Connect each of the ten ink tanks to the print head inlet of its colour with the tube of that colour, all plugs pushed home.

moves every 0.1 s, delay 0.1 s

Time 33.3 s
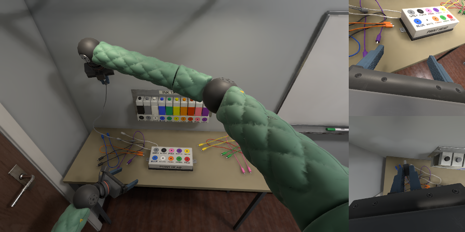C541 R420607436489588546597499524013e545578364 L447686355549551570582500443100e385666191

R535550483500507500500e528533496 L504523446501502500500
R537550484499507500500e528533494 L504529451500502500500
R540550486499507500500e530533492 L503535460
R540547487500507500500e531531491 L503537472500501499500
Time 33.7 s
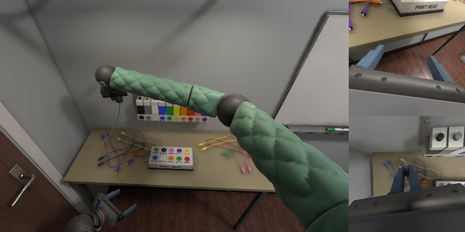C541 R435629430494588546599500514013e560592363 L448698334551551569580500440100e381655175

R543547488500508500500e532530490 L502536482
R543545491500507500500e531526490 L501530490501501500500
R540542498500507500500e526523490 L501521496
R535538504500506500500e519519491 L501514498
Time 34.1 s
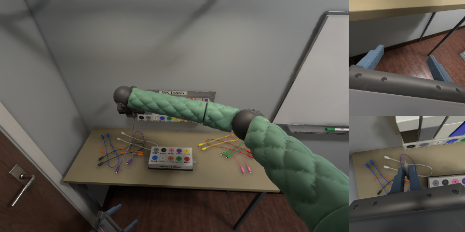C541 R452649426498588547600500504013e574603359 L448712327552550569580500440100e376652175

R525529511500505500500
R517522516500504500500
R508514514 L501499499
R504507511500501500500
